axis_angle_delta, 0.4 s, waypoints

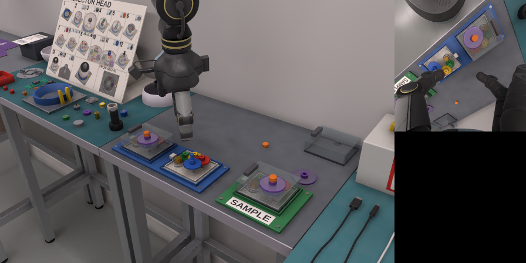R 423 -387 904, 7 4 -100, 89 45 8, 73, tips 0 -48 174, 30 122 159, 0 48 177, -30 124 157. Camera -315 -661 1348, 81 26 -52, 28 -96 -5

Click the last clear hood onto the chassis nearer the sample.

position: 0.5 -7.0 0.0; rotation: 0.00 -0.10 -1.00 36.4; gripper: 10.5; thumb: 0.0 -1.8 0.2; index: 0.0 0.2 -0.2; middle: 0.0 1.7 0.2; ring: 0.0 0.0 0.0
